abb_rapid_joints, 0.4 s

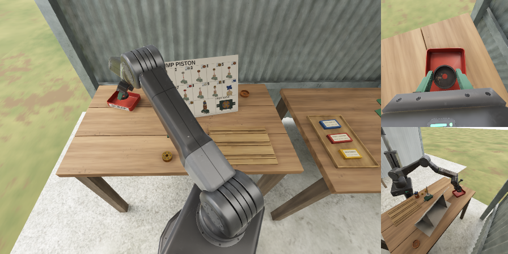R joints -63 73 34 25 51 127, 419 722 888, -11 49 -86, 97 23 0, 56. Torso joints 508. Base. Head 26 51. Camera -101 37 1544, 56 27 -78, 44 -90 0
MoveAbsJ [-62.6,73.0,34.1,24.5,51.5,127.5], vmax, fine, tool0;
g_MoveTo 56.0;
Set_torso [508.1];
Set_base [0.0,0.0,0.0];
Set_head [26.1,51.1];

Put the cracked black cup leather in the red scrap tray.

MoveAbsJ [-62.7,77.1,31.7,25.1,50.0,126.7], vmax, fine, tool0;
g_MoveTo 46.1;
